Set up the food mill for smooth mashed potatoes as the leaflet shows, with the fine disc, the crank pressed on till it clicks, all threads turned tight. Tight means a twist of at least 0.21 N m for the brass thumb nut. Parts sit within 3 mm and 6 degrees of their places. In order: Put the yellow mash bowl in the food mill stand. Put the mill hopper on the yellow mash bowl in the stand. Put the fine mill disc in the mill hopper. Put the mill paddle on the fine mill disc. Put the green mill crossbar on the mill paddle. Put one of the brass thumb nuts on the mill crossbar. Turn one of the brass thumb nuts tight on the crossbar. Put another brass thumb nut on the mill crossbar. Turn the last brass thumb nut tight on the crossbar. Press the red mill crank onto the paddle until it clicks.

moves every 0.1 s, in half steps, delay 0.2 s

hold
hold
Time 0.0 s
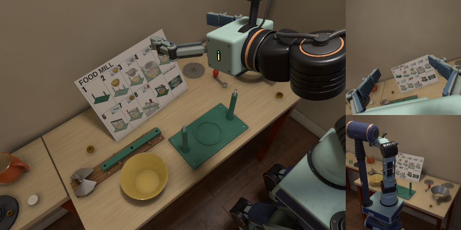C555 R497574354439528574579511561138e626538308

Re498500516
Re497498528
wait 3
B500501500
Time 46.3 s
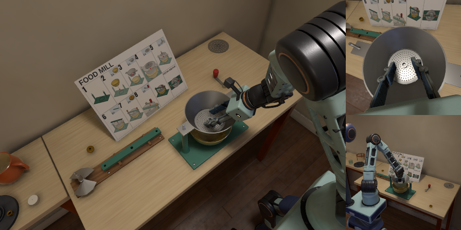C555 R521676367446581524540500592050e546546300

R509400492500494503500
R483410490502490504500
R453430483501486506500
R423470473501486506500
R406504463501486506500
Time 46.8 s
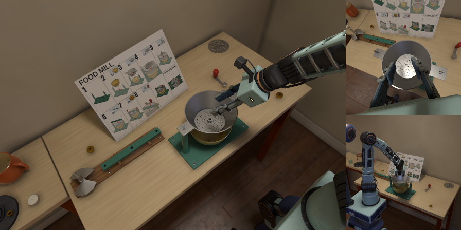C555 R522652364443579521534499594050e574535287

R400522461501488506500
R401524462501488506500
R404524462502488507500e425520497
R401524459502486507500e423524493
R400524461501486508500
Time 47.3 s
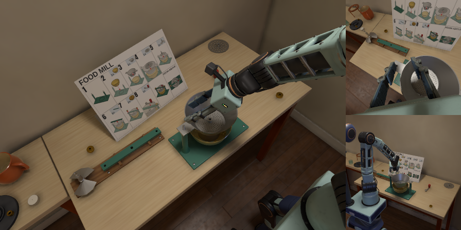C555 R497654355437576514523500597050e559538286

R403524463500488507500
R401524462501488506500
R402524461502488507500
R401524459501488508500e435536490
R403524463500488507500e437540488
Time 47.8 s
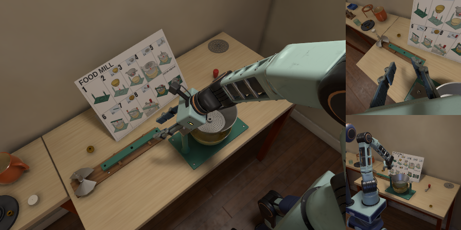C555 R470661344432573507511500599050e541546285

R401524462500488507500e440542491
R401524462500488507500e443542493
R401524462501486506500e445544494
R404524462501488506500e449546495
R402524461500488507500e451548496
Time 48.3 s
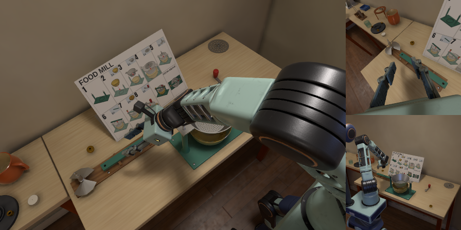C555 R443667334428569499499501600050e525557283

R401522462501488508500e452550497
R410522467500488507500e458548499
R422518470501490506500
R444514479501494506500
R463508486499496504500
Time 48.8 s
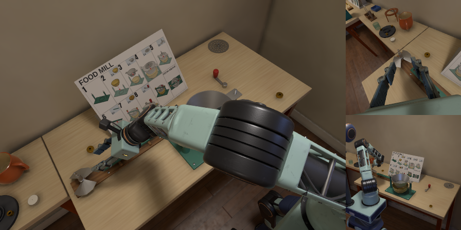C555 R418674325425566490488501599050e513569282

R484504495
R494500501
hold
hold
R493514500
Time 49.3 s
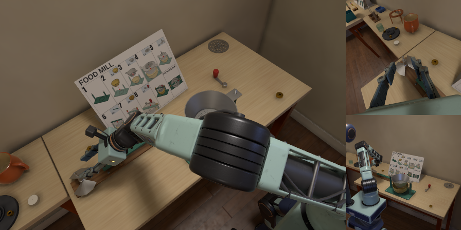C555 R411675322424564488485500599050e511572283

R484528498
R474542495
R469546495
R470548498e473548500
R474542495498500499500
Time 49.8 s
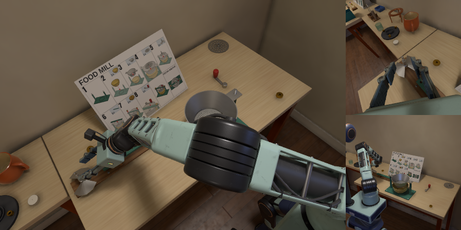C555 R407682321424564488485501599050e507579284

R479534495
R484526498
R485522497
R487520498
R493512500
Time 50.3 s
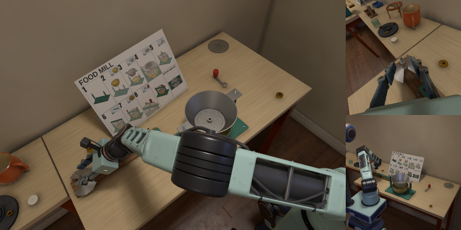C555 R401692320425565487485502599050e502588285

hold
hold
R500500500500500500460
R500500500500500500460
R500500500500500500460
